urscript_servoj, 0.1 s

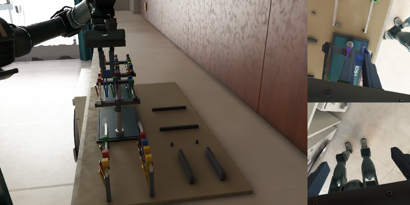R joints 112 39 -89 109 -69 98 -108, 395 -133 257, 0 0 -100, 0 -100 0, 110. L joints 77 104 -54 124 -70 100 -22, 282 417 239, 10 -10 -99, -72 -69 0, 14. Torso joints 490. Base. Camera 878 -189 481, -54 75 -37, 82 58 -2
servoj([1.9552, 0.6826, -1.5613, 1.9084, -1.2021, 1.7051, -1.8872]) # right
rq_move(0) # right
servoj([1.3459, 1.8236, -0.9344, 2.1660, -1.2254, 1.7435, -0.3899]) # left
rq_move(224) # left
set_torso([0.490])
set_base([0.000, 0.000, 0.0000])

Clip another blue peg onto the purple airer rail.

servoj([1.9553, 0.6821, -1.5616, 1.9092, -1.2032, 1.7048, -1.8864]) # right
servoj([1.3821, 1.9832, -0.9889, 2.1143, -1.1976, 1.7518, -0.5924]) # left
rq_move(255) # left
set_base([0.000, 0.000, -0.0002])
